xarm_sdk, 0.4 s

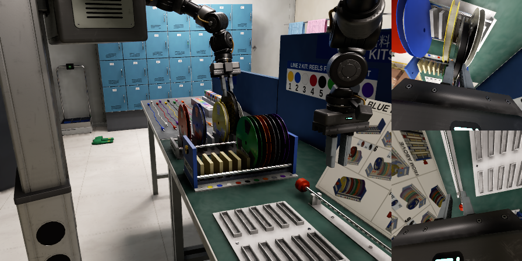R 489 -395 142, 0 0 -100, -97 24 0, 22. L 570 169 215, -8 -33 -94, 97 -23 0, 14. Base. Camera -99 -819 413, 45 85 -28, 88 -47 -3
right.set_servo_cartesian([488.9, -395.0, 141.8, -179.8, 0.0, -103.8])
right.set_gripper_position(171)
left.set_servo_cartesian([570.1, 168.6, 215.1, 180.0, 19.7, 76.7])
left.set_gripper_position(111)
base.move(0.0, 0.0, 0.0)

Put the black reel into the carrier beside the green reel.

right.set_servo_cartesian([488.1, -395.6, 142.0, -179.7, 0.1, -103.8])
left.set_servo_cartesian([560.4, 128.8, 311.3, 180.0, 19.9, 76.6])
left.set_gripper_position(80)
base.move(-0.1, 0.0, 0.0)
